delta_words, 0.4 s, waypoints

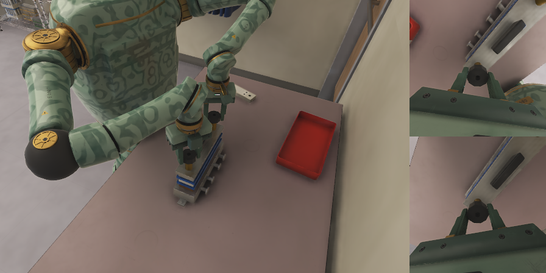R -18 570 474, 0 100 0, 89 0 46, 42. L 57 568 646, 0 100 0, -100 0 -7, 42. Base. Camera 752, 3 72 70, 100 -5 0

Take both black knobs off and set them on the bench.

R left 1 up 3 ccw 51 close 10 L up 2 ccw 51 close 10 B500500500
